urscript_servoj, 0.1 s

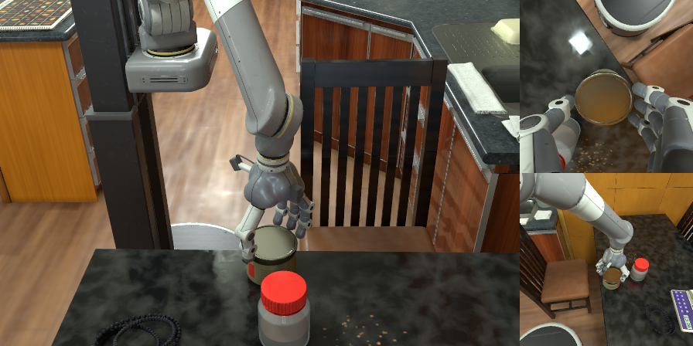R joints 66 48 7 90 -21 54 -121, 338 -520 94, -3 5 -100, 64 76 1, 104, tips 0 -67 175, 30 52 178, 0 60 178, -30 53 178. Torso joints 775. Camera 380 -1390 804, -6 84 -54, 100 5 -3
servoj([1.1588, 0.8300, 0.1146, 1.5744, -0.3749, 0.9358, -2.1053])
rq_move(80)
set_thumb([0.000, -0.067, 0.175])
set_index([0.030, 0.052, 0.178])
set_middle([0.000, 0.060, 0.178])
set_ring([-0.030, 0.053, 0.178])
set_torso([0.775])

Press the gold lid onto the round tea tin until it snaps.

servoj([1.1813, 0.8110, 0.1300, 1.6211, -0.3459, 0.8574, -2.0954])
rq_move(105)
set_thumb([0.000, -0.060, 0.176])
set_index([0.030, 0.048, 0.178])
set_middle([0.000, 0.058, 0.178])
set_ring([-0.030, 0.050, 0.178])
